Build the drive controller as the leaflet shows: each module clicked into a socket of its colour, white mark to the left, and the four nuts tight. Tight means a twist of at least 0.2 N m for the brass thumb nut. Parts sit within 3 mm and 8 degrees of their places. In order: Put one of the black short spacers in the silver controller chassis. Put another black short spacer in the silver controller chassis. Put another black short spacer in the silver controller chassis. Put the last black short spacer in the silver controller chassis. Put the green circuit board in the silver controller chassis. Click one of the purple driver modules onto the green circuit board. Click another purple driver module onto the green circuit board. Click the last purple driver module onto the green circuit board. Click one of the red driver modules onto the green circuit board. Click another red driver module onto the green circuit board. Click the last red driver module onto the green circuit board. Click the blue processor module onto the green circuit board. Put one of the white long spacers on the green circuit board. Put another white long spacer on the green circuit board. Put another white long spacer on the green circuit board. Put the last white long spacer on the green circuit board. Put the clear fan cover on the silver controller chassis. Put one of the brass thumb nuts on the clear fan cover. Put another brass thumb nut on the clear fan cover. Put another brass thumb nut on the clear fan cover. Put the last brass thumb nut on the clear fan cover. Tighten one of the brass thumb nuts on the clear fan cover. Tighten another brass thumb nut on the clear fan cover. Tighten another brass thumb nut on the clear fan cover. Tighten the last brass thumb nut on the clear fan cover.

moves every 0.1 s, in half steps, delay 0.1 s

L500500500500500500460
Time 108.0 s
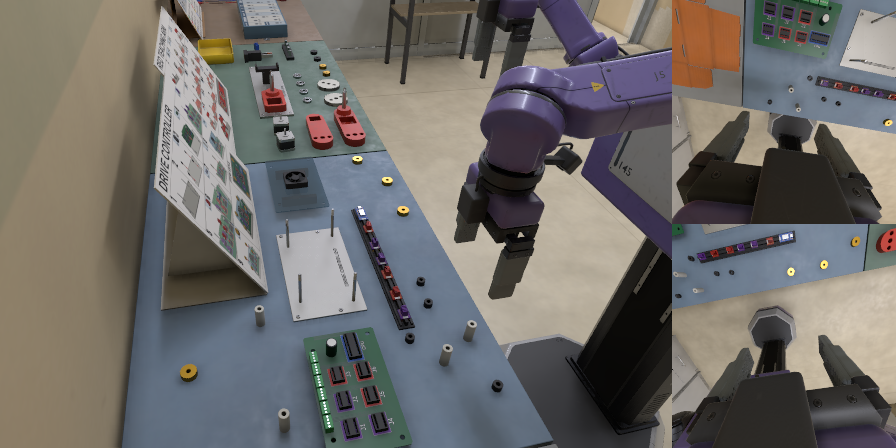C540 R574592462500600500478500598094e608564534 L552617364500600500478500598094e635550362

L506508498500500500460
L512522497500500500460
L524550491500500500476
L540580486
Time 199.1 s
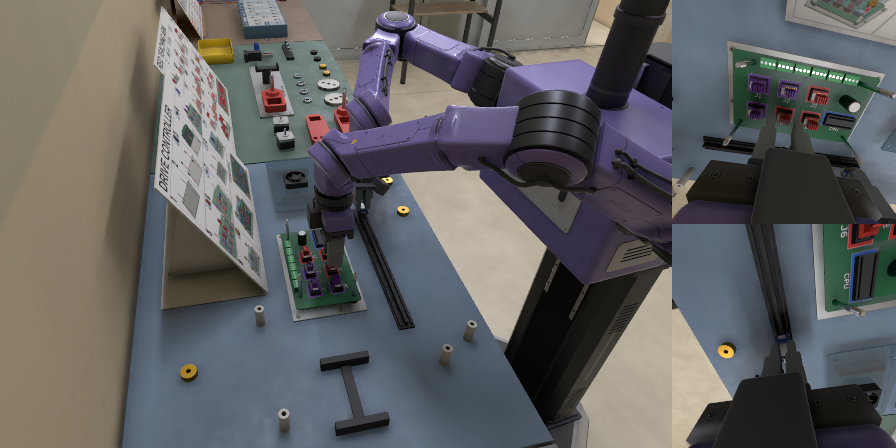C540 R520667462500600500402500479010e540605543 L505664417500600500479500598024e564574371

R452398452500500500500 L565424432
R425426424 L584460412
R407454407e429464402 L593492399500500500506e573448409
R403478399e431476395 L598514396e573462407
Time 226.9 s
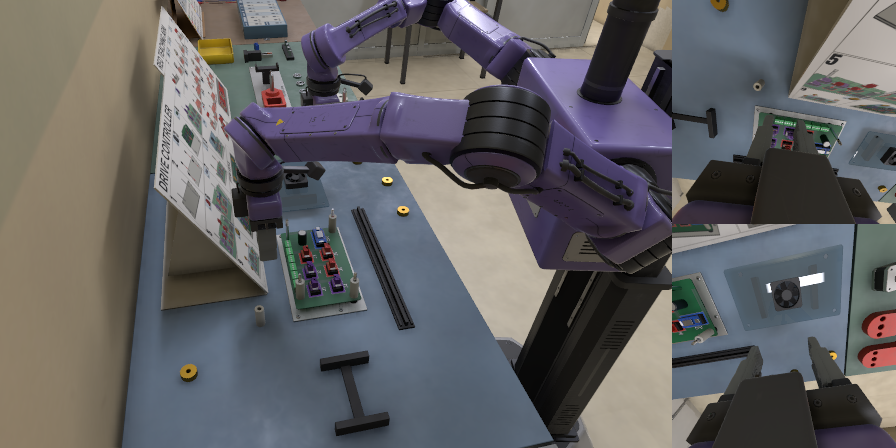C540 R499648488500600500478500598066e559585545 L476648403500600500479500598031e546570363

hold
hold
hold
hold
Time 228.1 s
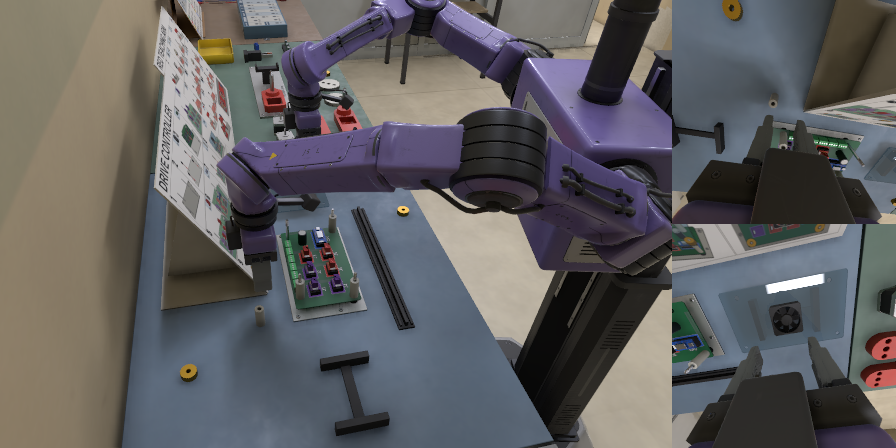C540 R488658488501600500478500598066e553589540 L474658392500600501478499598031e545573359

R472546504 L494544475
R487526504 L498524488
hold
hold
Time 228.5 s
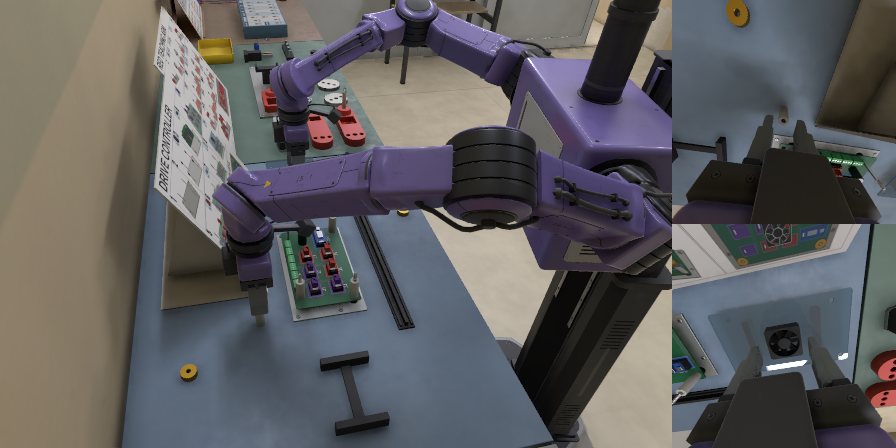C540 R483666488500600500479500598066e549595537 L473665388500600501478499598031e544577356

hold
hold
L501514502498500501500
L501526502
L502536501
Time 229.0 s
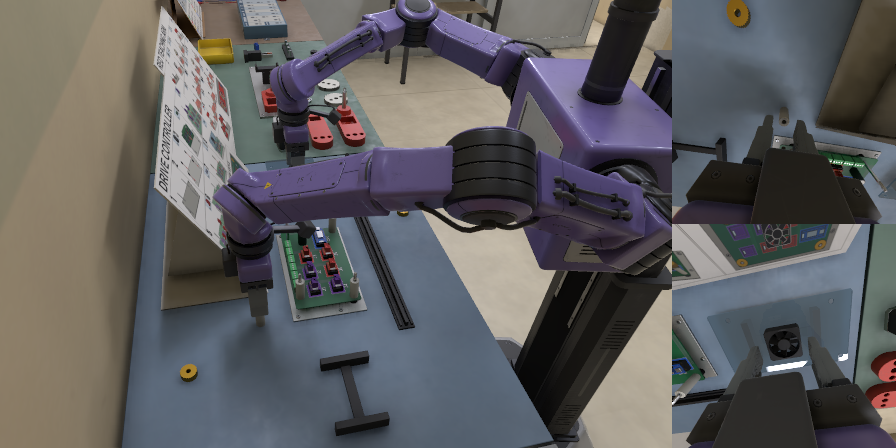C540 R483666488500600500479500598066e549595538 L473666388500600500478500598031e544578356

L501536502e491520498
L500526500
L500514500
hold
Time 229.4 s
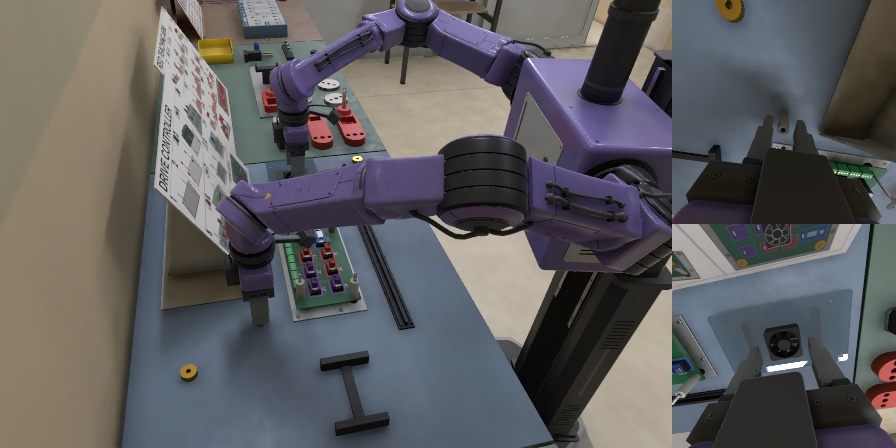C540 R483666488500600500479500598066e549595538 L473671388500600500478500598031e542580357

hold
hold
L500500500500500500469
hold
hold
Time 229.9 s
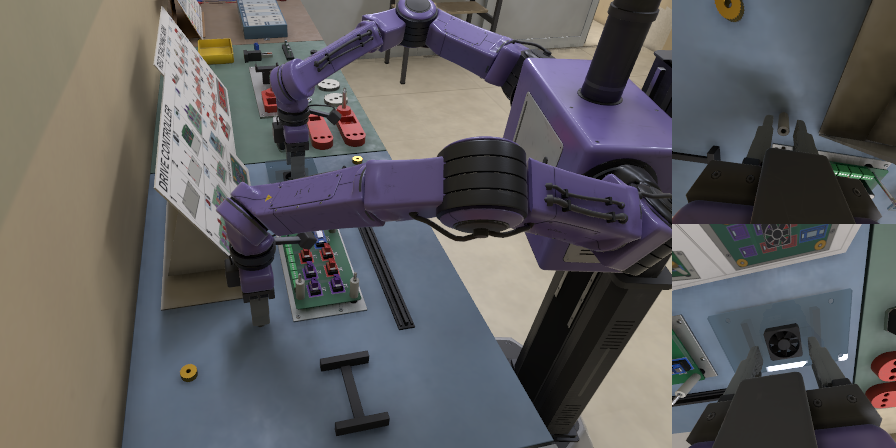C540 R483666488500600500479500598066e549595538 L473672388500600500478500598026e542581357

hold
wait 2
L500482500
L502462506
L505432524
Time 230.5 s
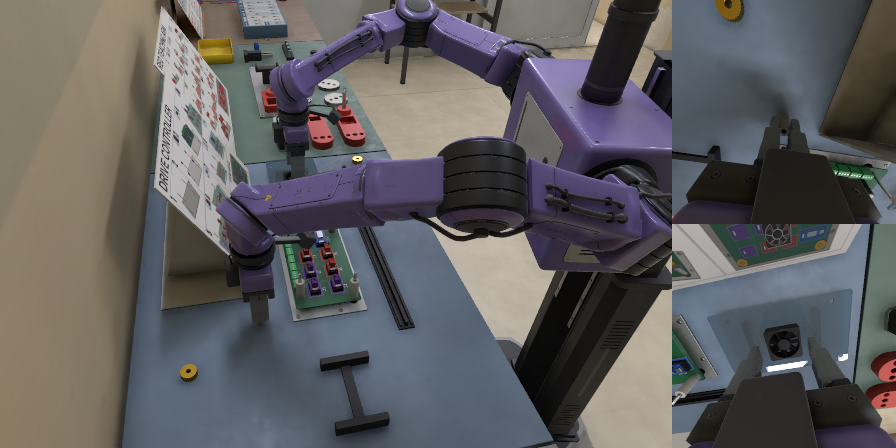C540 R483666488500600500479500598066e549595538 L473671388500600500478500598015e542580357

R502500499 L510412547
L516410581
L520422609e508464556
L524444631500502500500e502476568
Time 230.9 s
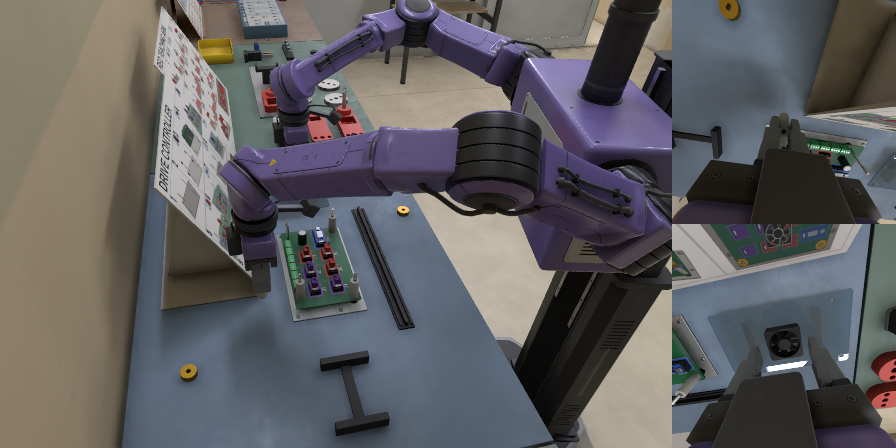C540 R483666488500600500479500598066e549595538 L475658396500600500478500598015e545574359

L525460641e498486576
L526470644500502500500e495494583
L528476644e497500587
L525482634
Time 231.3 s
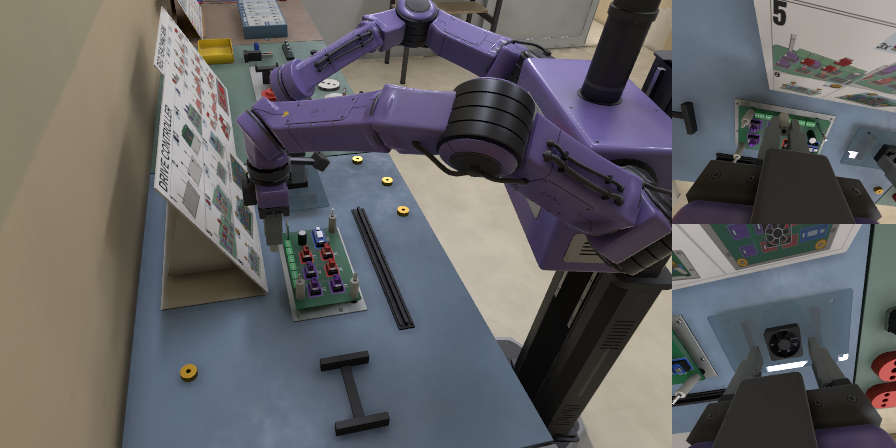C540 R483666488500600500479500598066e549595538 L478651417500600499479501598015e545571371

L523490618
L517502585
L512514553
L505514524
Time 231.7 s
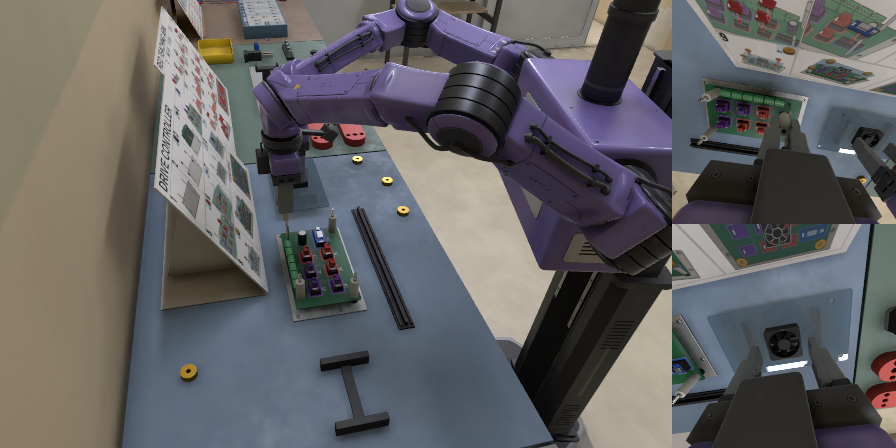C540 R483666488500600500479500598066e549595538 L482650435500600499479501598015e544572384

hold
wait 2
L500500500
hold
hold
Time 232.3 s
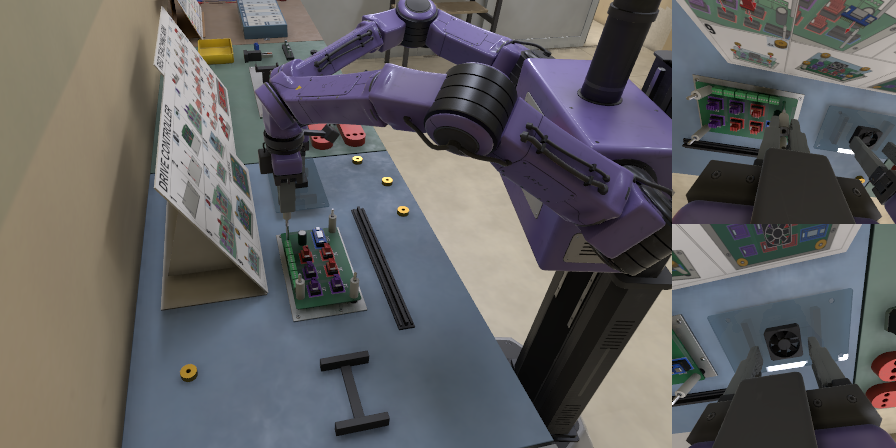C540 R483666488500600500479500598066e549595538 L482652437500600500479500598015e544573386

R500512500 L500502500
R500526500 L500506500
R500536500 L500510500
R498536501 L500518500
R500526500 L500530500
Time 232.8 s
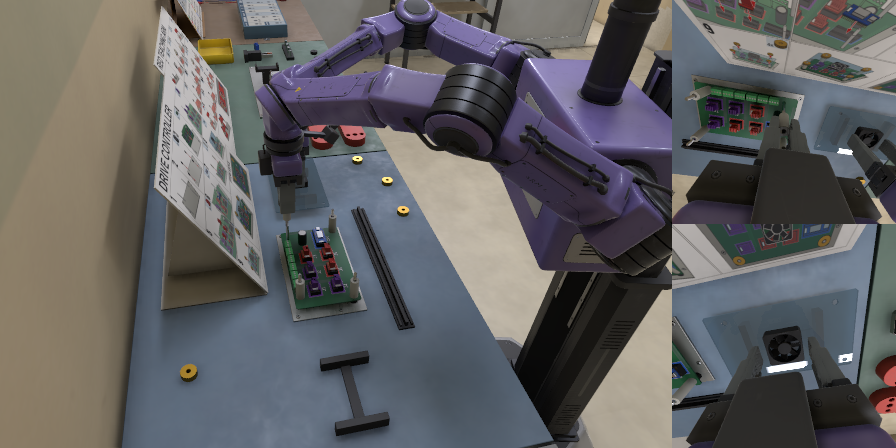C540 R483670488500600500479500598066e549596537 L482653437500600500479500598015e544574386

R500514500500500500460 L500544500
R500504500500500500460 L500560500
R500500500500500500460 L500570500
R500500500500500500490 L500564500e484530501
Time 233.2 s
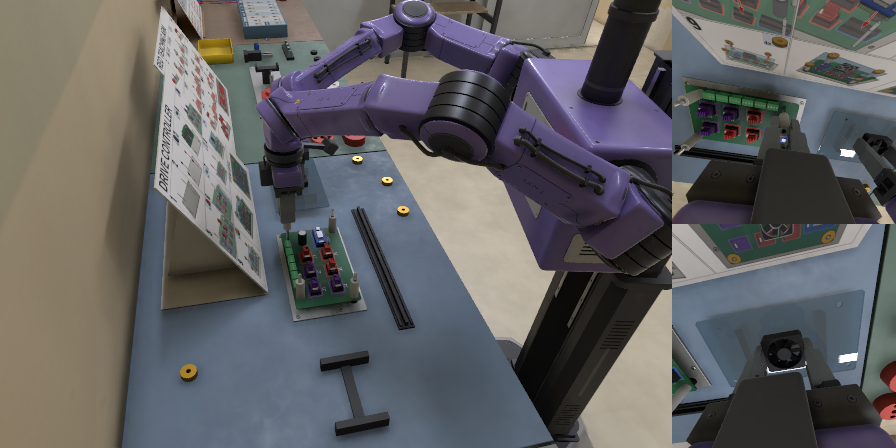C540 R483672488500600500479500598052e548597537 L482660437500600499479501598015e543576386

R500500500500500500490 L500550500e487524498
R500500500500500500490 L500528500
hold
hold
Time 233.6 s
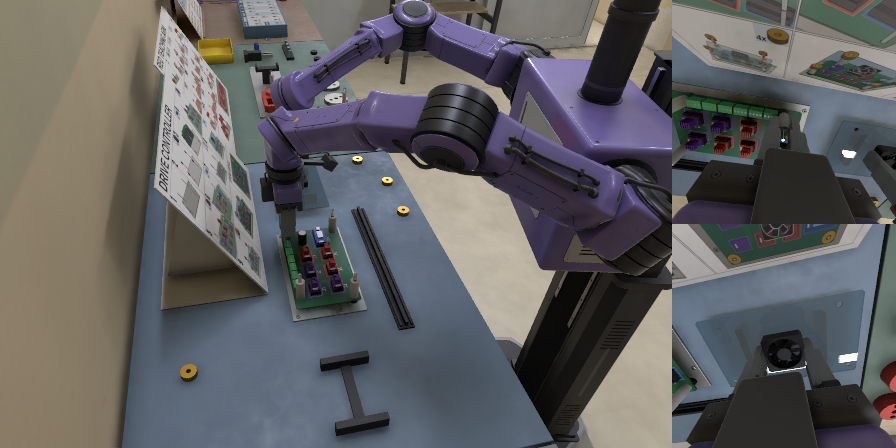C540 R483672488500600500479500598052e548597537 L482667437500600500479500598015e541580387

hold
L500502500500500500513
hold
hold
hold
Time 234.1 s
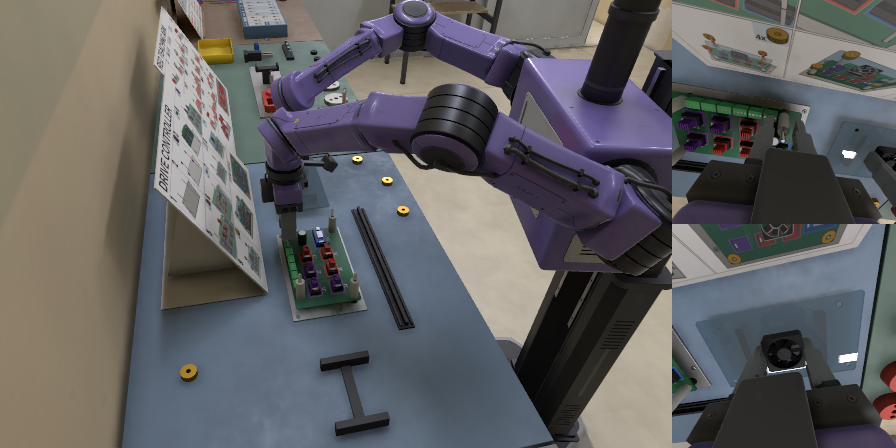C540 R483672488500600500479500598052e548597537 L482668437500600500479500598028e541580387

R500496500 L502496499
R500484500 L502484499
R501464498 L501464498
R503428489e506472498 L499432490
R507400473e506460492 L501406475
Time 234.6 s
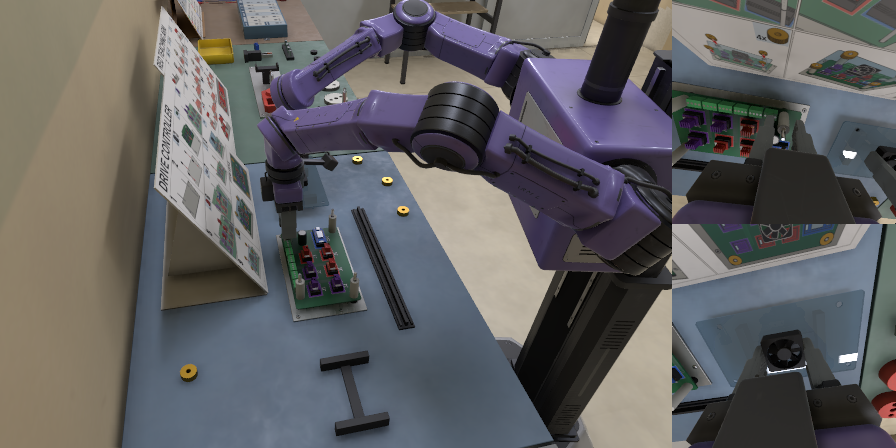C540 R483670488500600500479500598052e549596537 L482666437500600500479500598028e541579386

R513394444 L499406442499500504500
R520408413 L499426406500500506500
R525440382 L499466377498500509500
R528470364e472474427 L499500363498500509512e526468405
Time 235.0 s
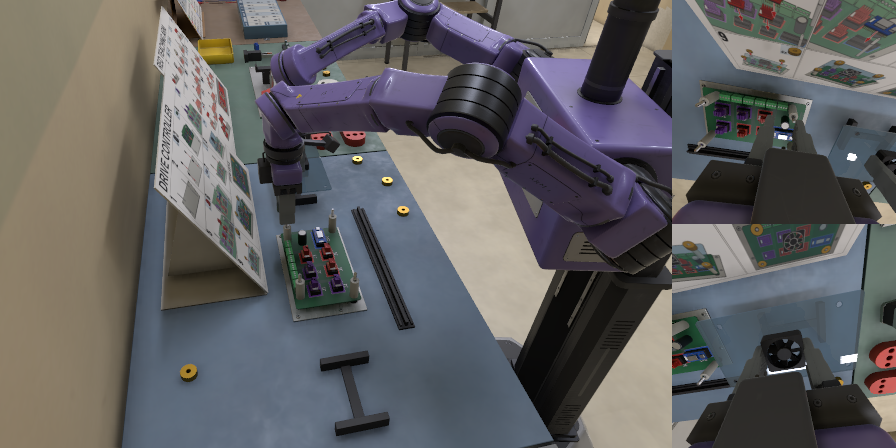C540 R484655482500600500479500598052e549589534 L482652431498600499479500598028e545571380

R530492355e470486419 L495522357497500509500e521482404
R532502355e470492413 L489532359497500509500
R534504354e473494408 L480536362497500509500
R534504354e477494401 L468536364497500509500
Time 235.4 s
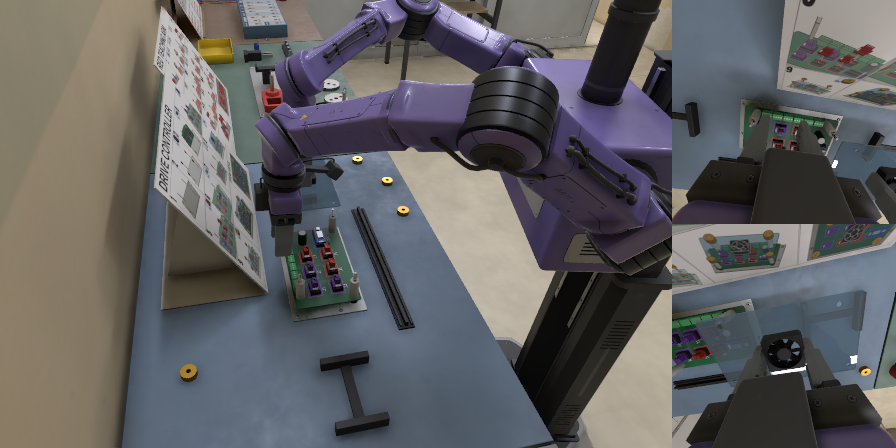C540 R489652460500600501479499598052e544586522 L481653409492600498479500598040e549566365

R534504354e479500396 L452538368497500509500
R532506357e484504392 L437538373497500509500
R530510368 L420538384497500511500
R525514386 L407538392497498511500
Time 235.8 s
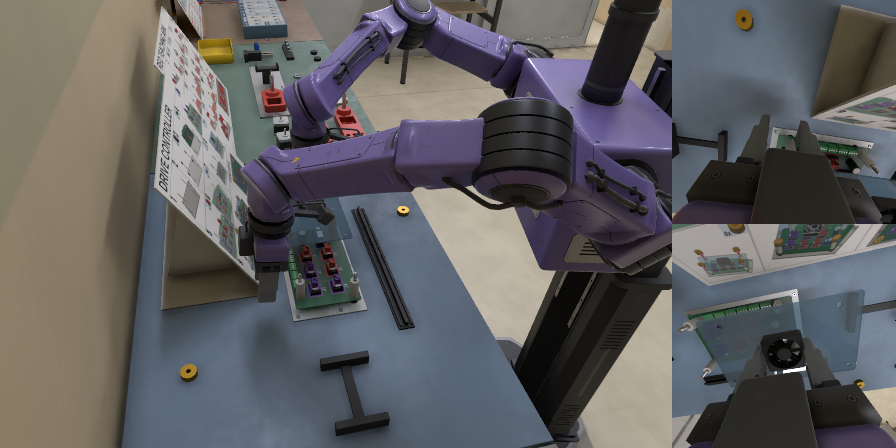C540 R494653437500600501479499598052e541585506 L475659388488599497479500598040e549570354

R518520420 L398536403
R510522451 L395534408
R506518479 L401536421
R502510493 L416536435
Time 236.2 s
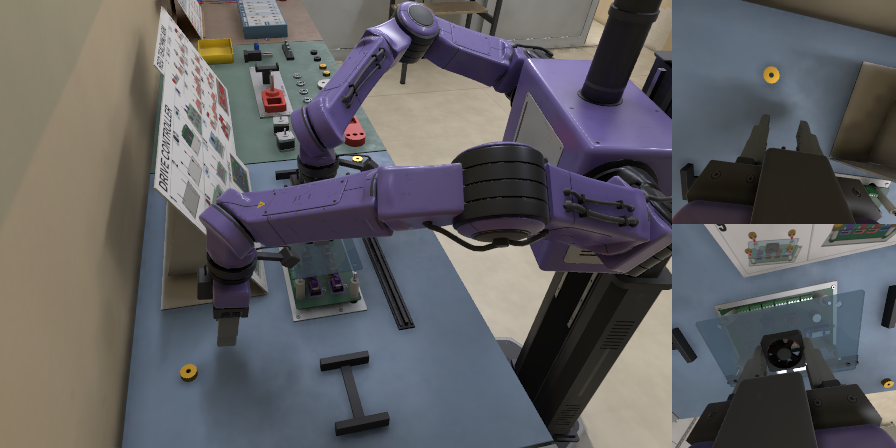C540 R498656422500600501479499598052e540587493 L460665371483599496479500598040e544581352

L441536455
L465532475
L485522490
hold
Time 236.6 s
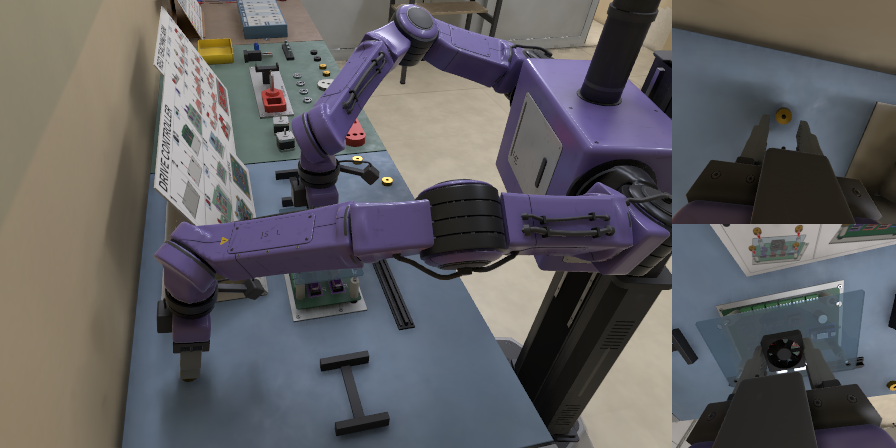C540 R498657421500600500479500598052e540587492 L449671362483599496479501598040e538594355

hold
hold
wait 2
R500500500
R500504500
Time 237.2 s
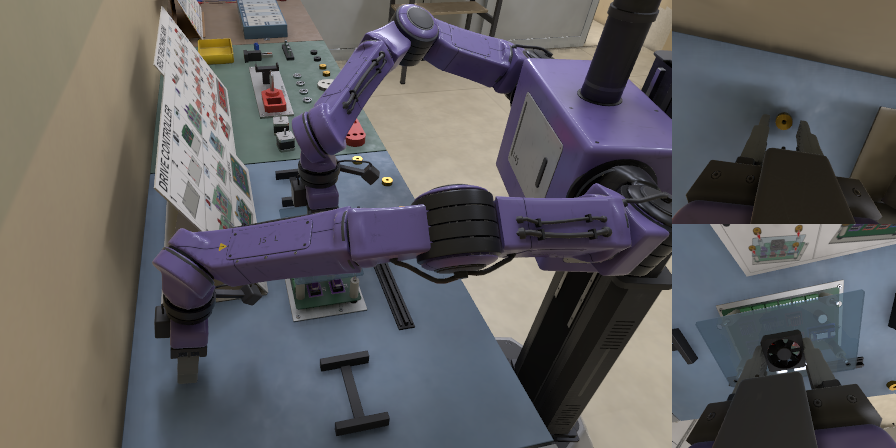C540 R498657421500600500479500598052e540587492 L448672362483598496479500598040e538595355

R500510500
R500514500
R500516500
R500514500
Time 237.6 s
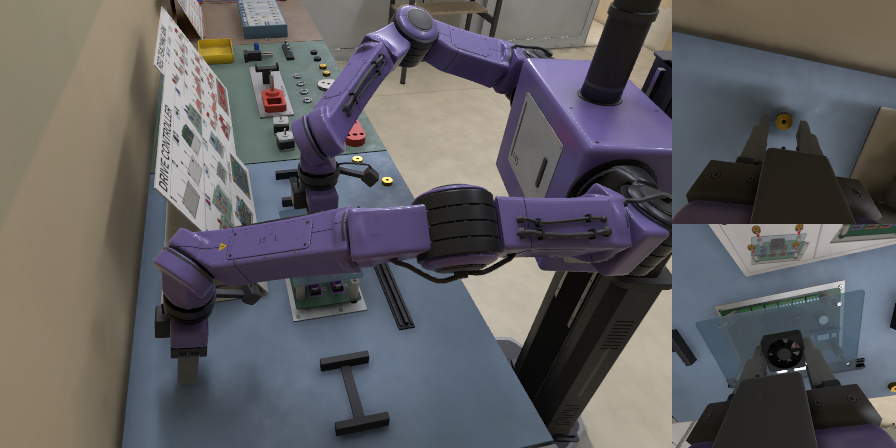C540 R498658421500600500479500598052e540588492 L448672362483598496479500598040e538595355

hold
hold
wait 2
R500506500 L500510500
R500510500e495514504 L498522501
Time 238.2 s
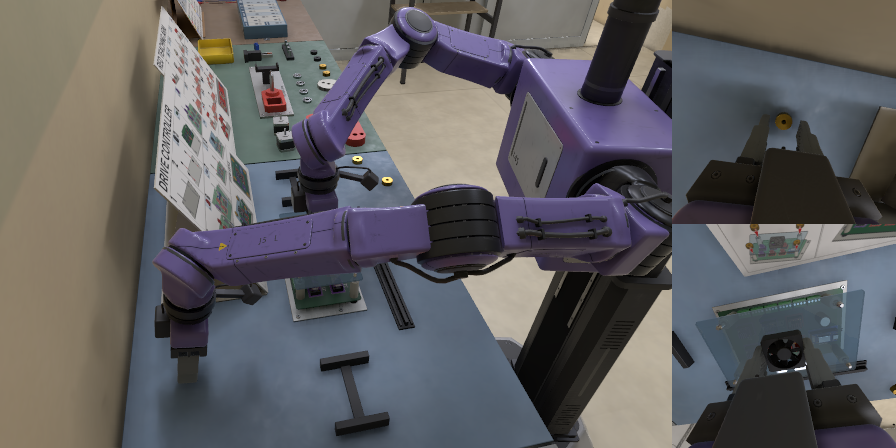C540 R498660421500600500479500598052e540589492 L448672362483598496479500598040e538595355

R500516500e495514504 L498530501
R500514500 L498528501
R500510500 L498518501
L500510500
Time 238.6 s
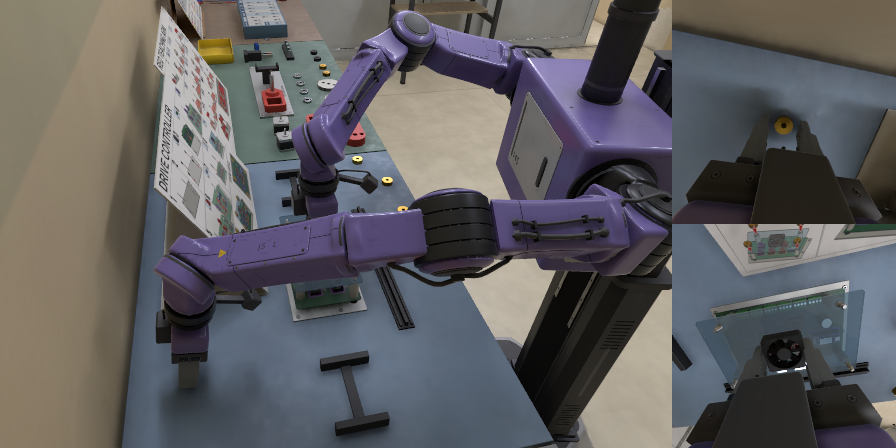C540 R498662421500600500479500598052e539590492 L448676362483598496479500598040e537597356

hold
hold
L500500500500500500460
hold
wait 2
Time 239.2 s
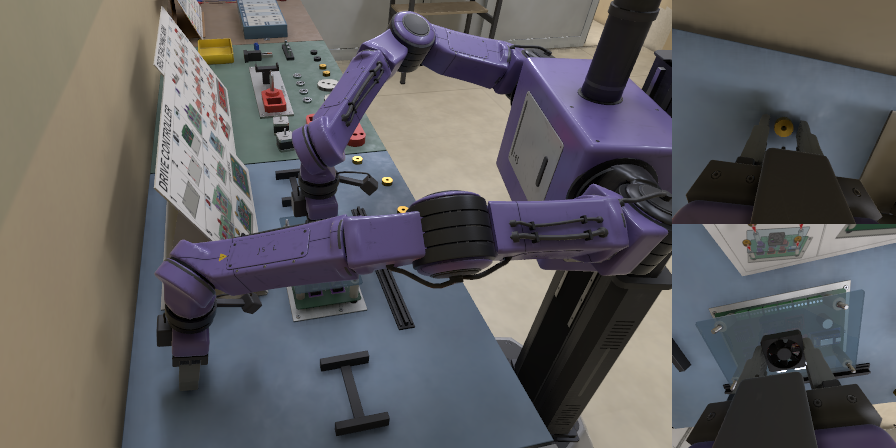C540 R498663421500600500479500598052e539591492 L448677362483598496478500598040e537598356

hold
hold
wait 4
R500502500500500500514
hold
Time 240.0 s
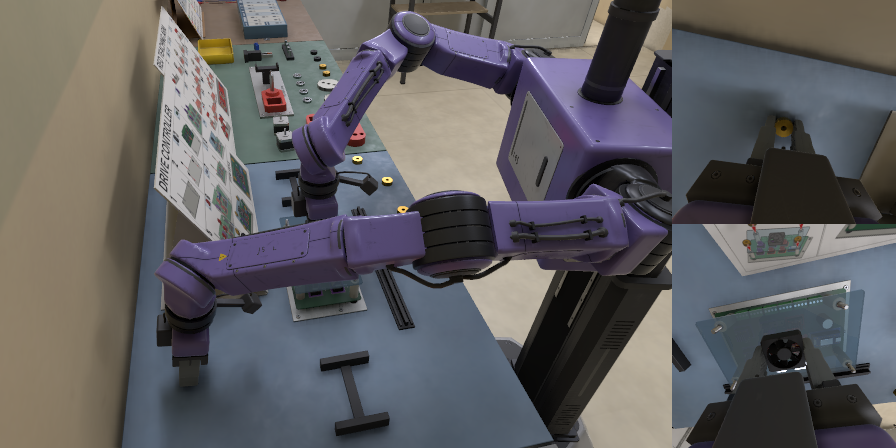C540 R498663421500600500479500598052e539591492 L447677362483598496479500598025e537598356

hold
R500500500
R500490500 L502492501
R501476502 L506480505
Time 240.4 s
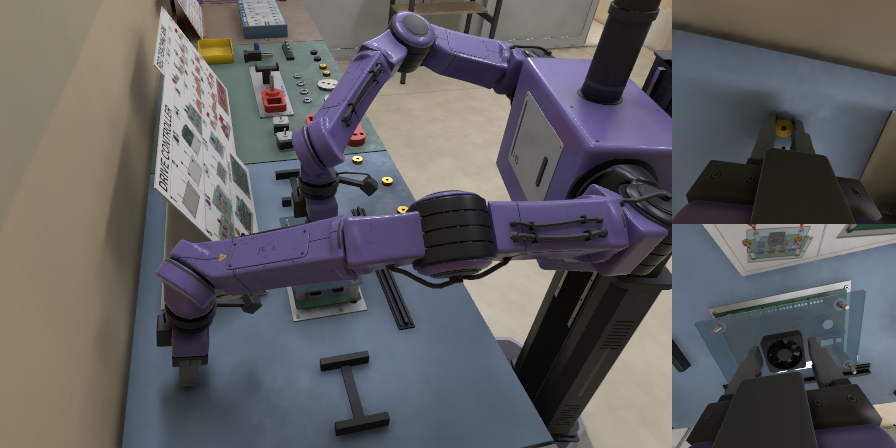C540 R498663421500600500479500598066e539591492 L447677362483598496479500598025e537598356

R505452515500502500500 L520462517
R511428538500506500500 L540444536e528432475
R517424572498514501500 L565434558e538408474
R526444603499520502500 L583434575
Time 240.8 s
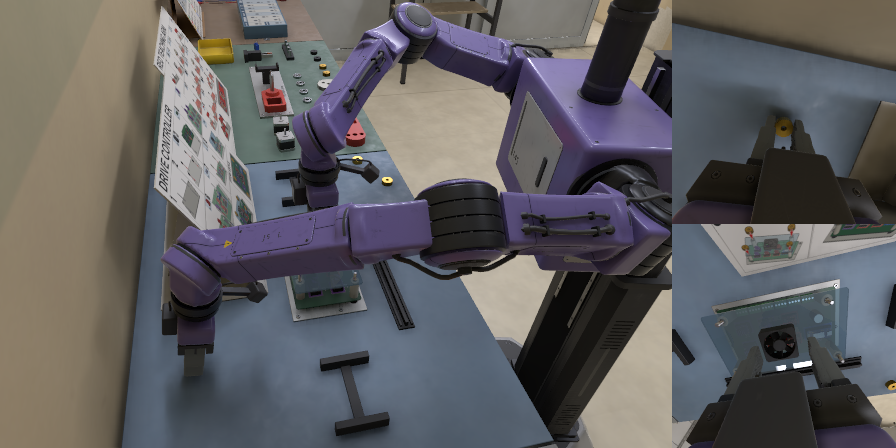C540 R498656424500600500480500598066e540587494 L451672365482598496478500598025e538592355

R531472626499526504474e531458626 L594438585
R533496640499528504500e537470633 L599446587
R535510644501530504500e544482633 L599450587
R535516644501530504500e551488629 L600450589
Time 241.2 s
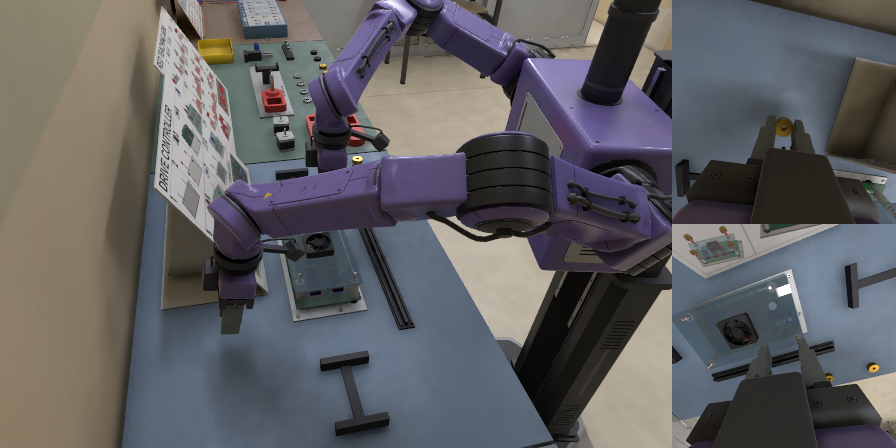C540 R503651443497600499494500600040e544579512 L465662378482598496478500598025e546577352

R537520644501530504500e558496625 L599452587
R537520644501530504500e565502620 L599456587
R537520644501528504500e572508616 L593470581
R535520644501528504500e579516612 L582488572
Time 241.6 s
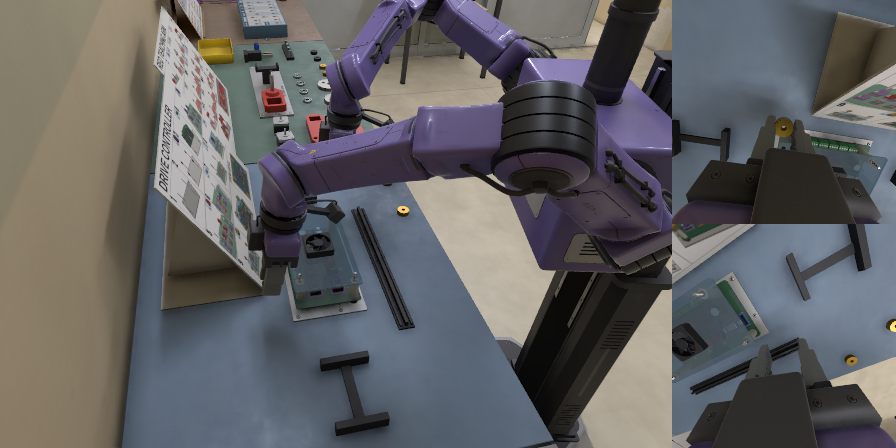C540 R508653465494600500510501600040e553578532 L480655391482598496478500598025e553564355

R535520644501528504500e586524608 L562506553
R535520646503530503500e593534602 L537518533
R535520646503530503500e599542596 L517520516
R535520644503530503500e604552590
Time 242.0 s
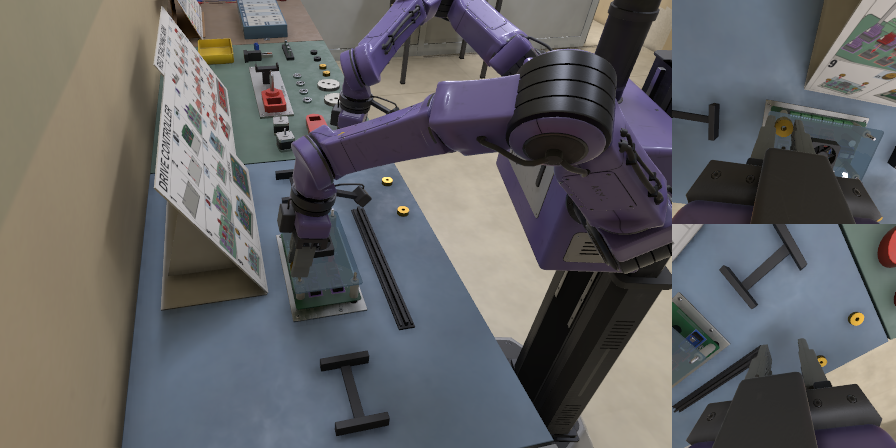C540 R513656488492600501525501597040e566581550 L490655400482598496478501598025e557559358

R535526640503530503500e603564580 L502508501
R534536636502528501500e600572568
R531552618502524499500e587578555
R524568593502518499500
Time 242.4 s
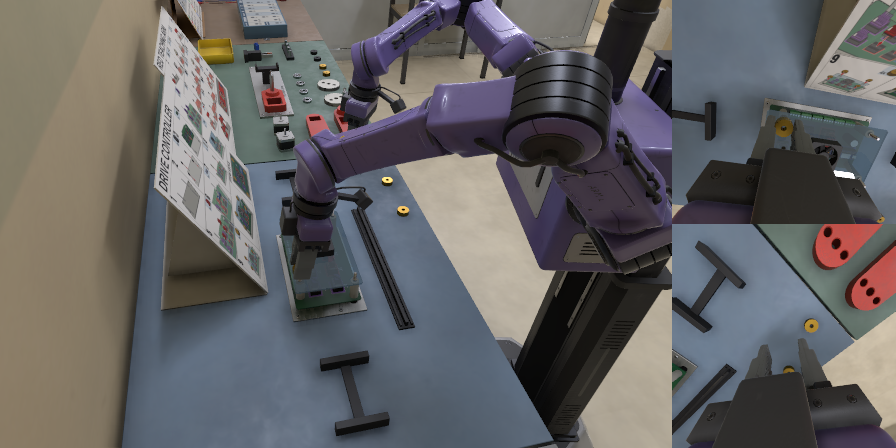C540 R518660510490599503540501592040e583591564 L490657400483598496478500598025e557559359

R516572562502512499500
R510562535
R506542515
R501522504502502499500
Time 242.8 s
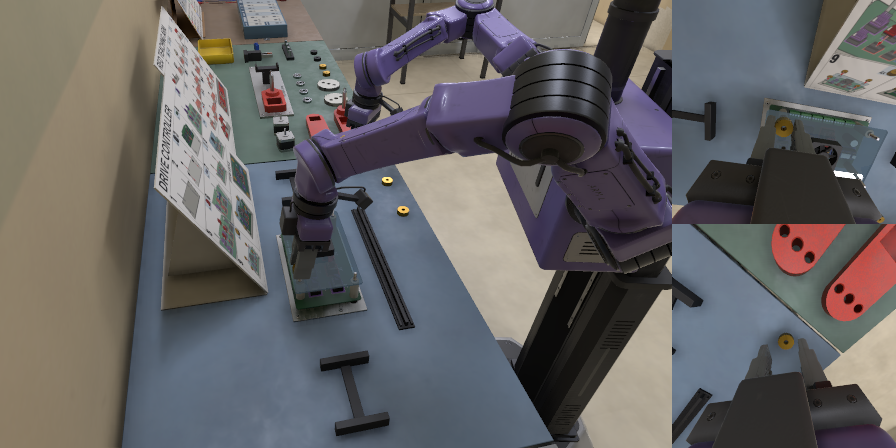C540 R521671520491599504546501589040e591600568 L490657400483598496478500598025e557559359

hold
hold
hold
hold
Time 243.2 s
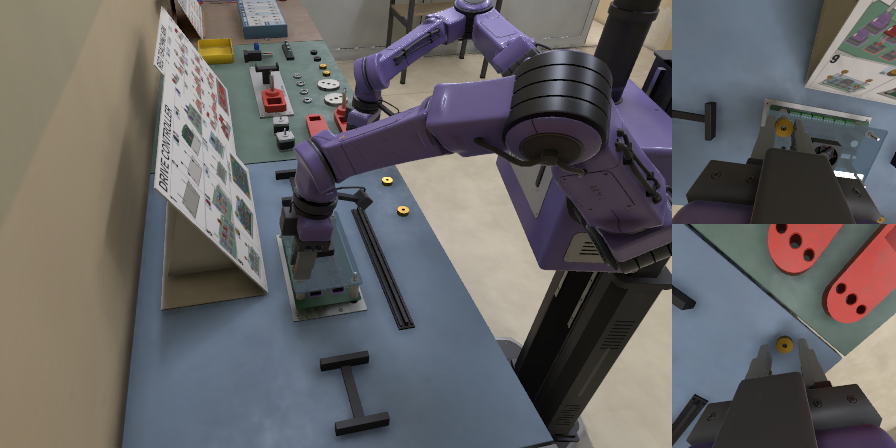C540 R521672520491599505546500589040e590600568 L490657400483598496478500598025e557559359

R501510502 L500502500
R501522502 L500506500
R501530502 L500510500
R500530500 L500516500
R500520500 L500520500
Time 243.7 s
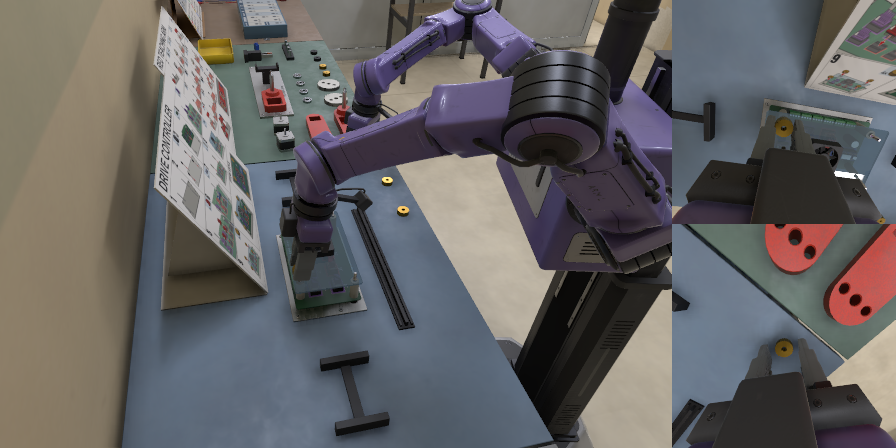C540 R521676520491599505546500589040e590601568 L490658400483598496478500598025e556559359

L500522500
L500518500
hold
hold
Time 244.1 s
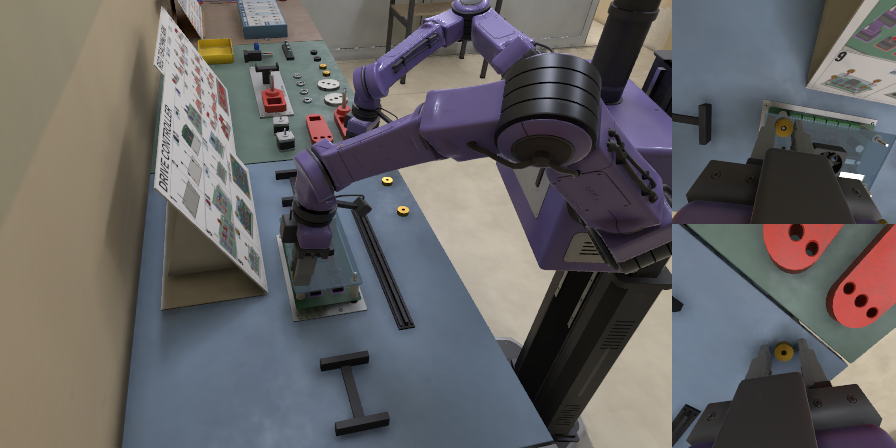C540 R521678520491599505546500589040e589601568 L490661400483598496478500598025e555560360

R500500500500500500460
hold
hold
hold
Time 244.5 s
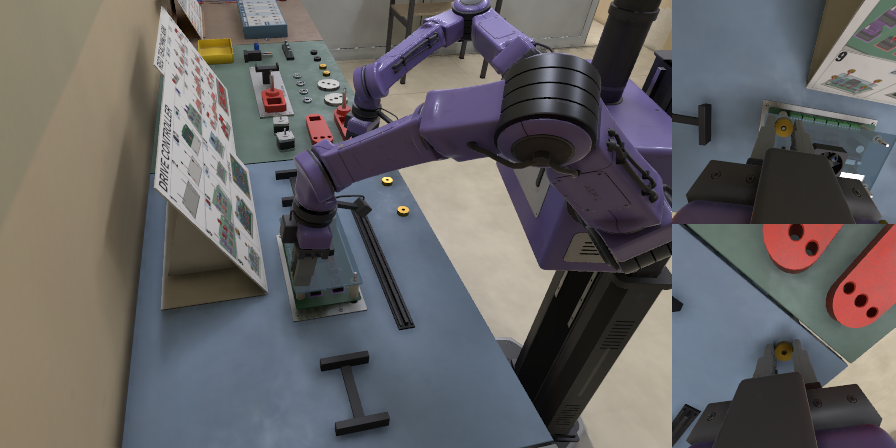C540 R521678520491599505546500589025e589601568 L490661400483598496478500598025e555560360

hold
hold
L500502500502502499511
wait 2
L500500500500500500500
R501492496 L500490500
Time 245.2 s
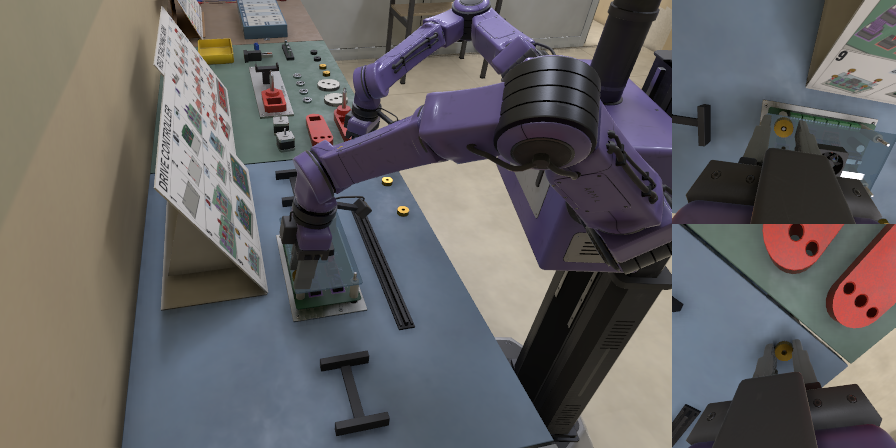C540 R521678520491599505546500589025e589601568 L490662400483598497479500598036e555561360

R499478490500498500500 L501478498
R493460469500492500500 L503458480499500498500
R485446436500482500500 L504442451502500493500e529492450
R477440402500474500500 L506440417502500487500e534500425
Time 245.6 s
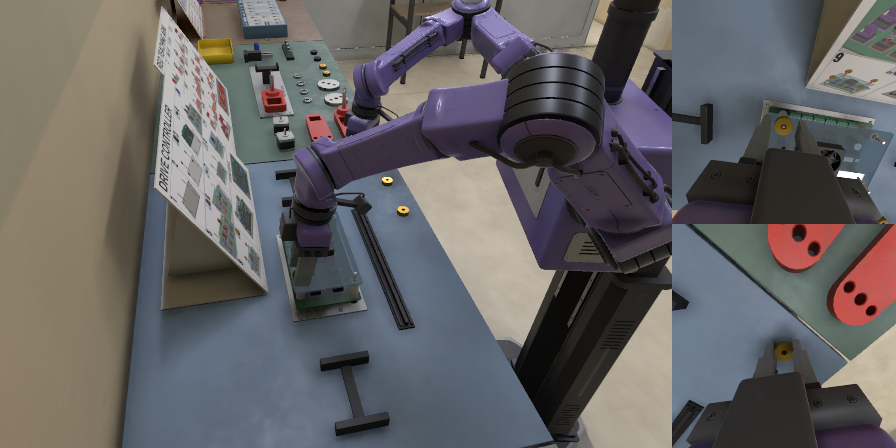C540 R521675519491599504545500589025e589600568 L490659400483598496479500598036e556560359

R474444376500466500500 L508452387505500482500
R470450363500464500500e405434434 L509470370504500478500
R470456357498462501500e404440422 L511482363506500477500
R470458357498462501500e406450415 L511488369504500480500
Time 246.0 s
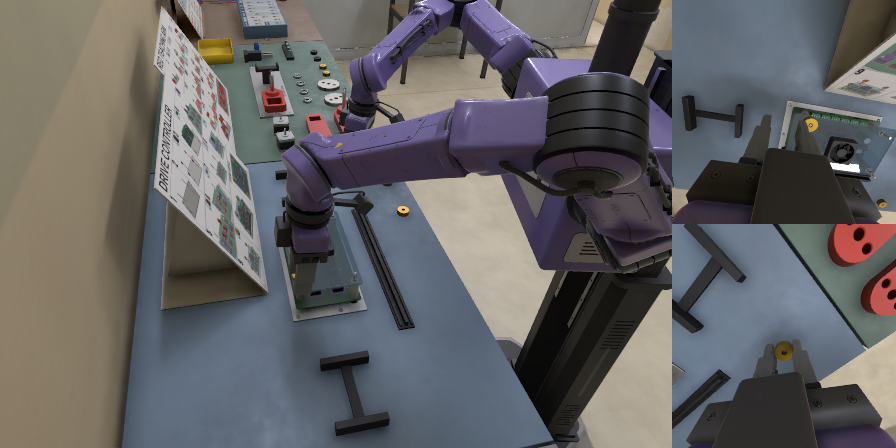C540 R517666503490599504531499595025e577589560 L491651385490600498479500598036e562560347

R470458357498460501500e412456409 L508490381
R470460357498460501500e418464406 L506492402500500492500
R469460355498460501500e422472400 L505496427
R468462357498462501500e430478398 L503498455
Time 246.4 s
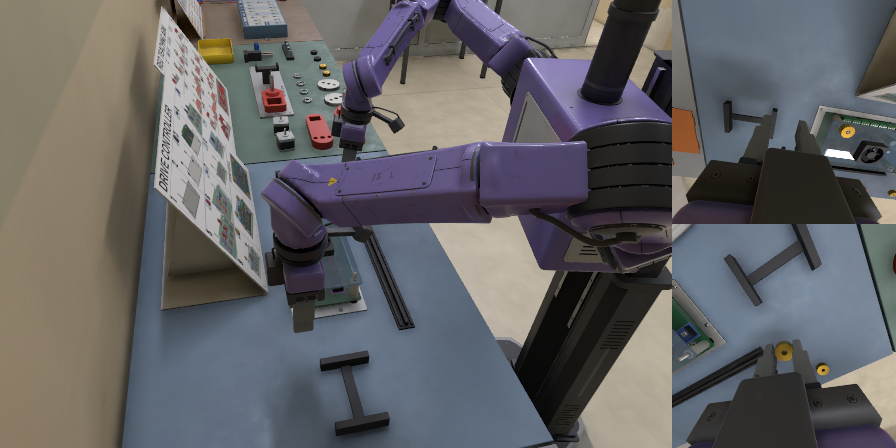C540 R512660480490599502510499599025e562582546 L492649366499600501479499598036e566564336

R468464359498462501500e435486394
R471474369498464501500e443496400
R475490382498468501500e450506410
R480508412498476501500e460514430
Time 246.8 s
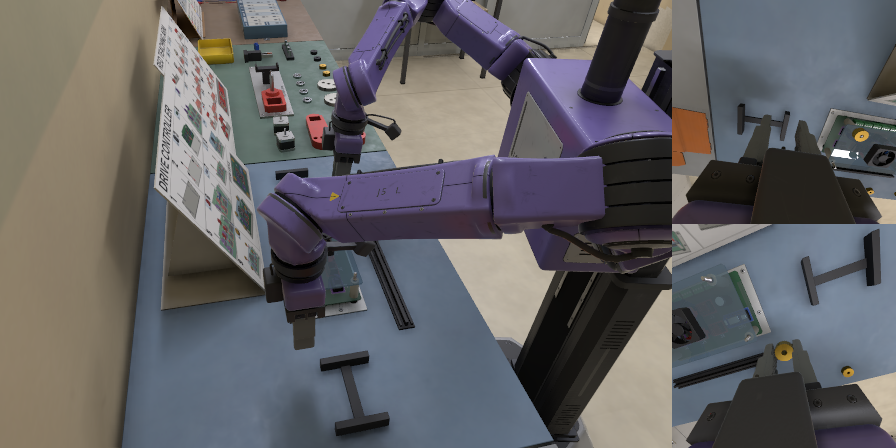C540 R507654458490599500490499599025e551578530 L493649360500600500479500598036e567565334

R488522445498484501500e472518456
R492524473
hold
hold
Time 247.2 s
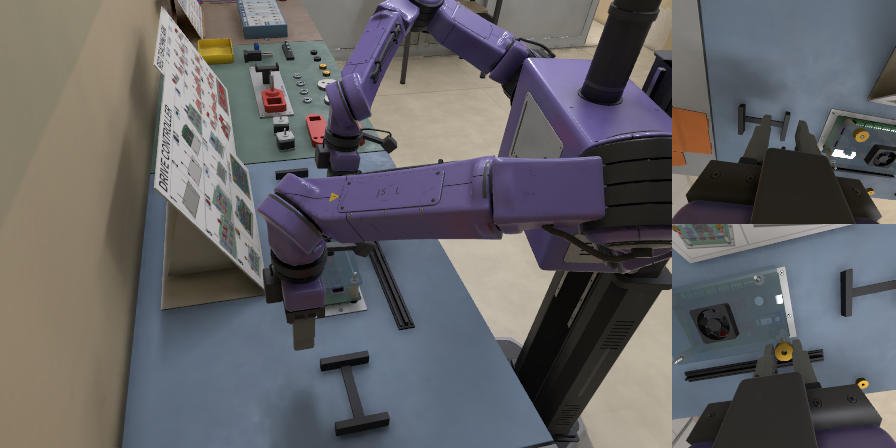C540 R505656447490600498479500598025e546581521 L493649360500600500479500598036e567565334

hold
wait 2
R500502500
R500506500
R500512500
